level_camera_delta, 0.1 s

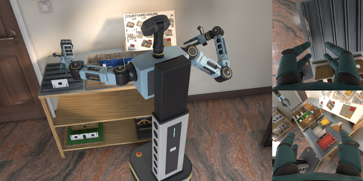R 344 1036 1711, -81 54 24, 45 32 83, 112, tips 19 -66 131, 19 66 131, -19 66 131, -19 -66 131. L -568 1142 1594, -24 97 2, 7 0 100, 35, tips 19 26 131, 19 -26 131, -19 -25 131, -19 26 131. Base. Camera 1307, -3 65 76, 100 4 0

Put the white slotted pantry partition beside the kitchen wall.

R500500500500500500500i500500500m500500500 L456504469500481500501t500500501i500500500m500500500r500501500 B500500500
